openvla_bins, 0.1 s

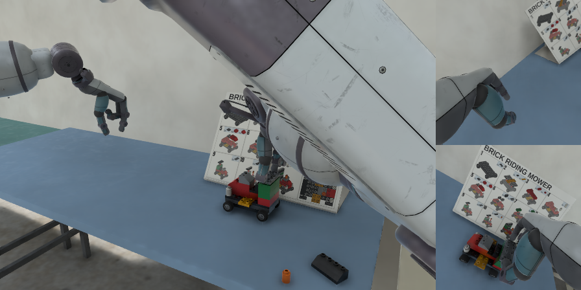R 130 77 838, -7 94 34, 51 -26 82, 35, tips 23 21 140, 24 95 140, 9 56 79. L -341 -56 1087, 0 95 31, -64 24 -73, 20, tips 21 -30 153, 23 -86 155, 9 -54 93. Base. Camera 447, -1 -95 -31

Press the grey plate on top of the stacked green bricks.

128 128 128 128 128 128 77 127 127 130 127 129 129 128 128 128 128 128 128 128 128 128 43 128 128 128 128 128 128 128 128 128 128 128 128
